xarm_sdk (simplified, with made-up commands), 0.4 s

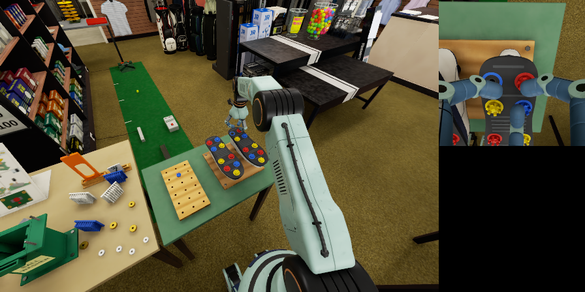R 639 -132 159, 0 0 -100, -34 -94 0, 26, tips 0 -20 131, 19 8 133, -14 16 133. Base. Camera 46 184 773, 62 -22 -76, -34 -94 0
arm.set_servo_cartesian([638.9, -131.6, 158.8, -179.9, 0.3, -19.6])
arm.set_gripper_position(156)
arm.move_thumb(0.0, -20.5, 131.2)
arm.move_index(19.2, 8.4, 132.7)
arm.move_middle(-14.3, 16.1, 132.7)
base.move(0.0, 0.0, 0.0)

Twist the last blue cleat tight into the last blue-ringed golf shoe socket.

arm.set_servo_cartesian([616.0, -43.3, 187.7, -179.7, 0.6, 6.2])
arm.set_gripper_position(199)
arm.move_thumb(0.0, -24.3, 132.1)
arm.move_index(21.4, 12.3, 132.6)
arm.move_middle(-21.0, 13.8, 132.7)
base.move(0.0, -0.1, 0.0)
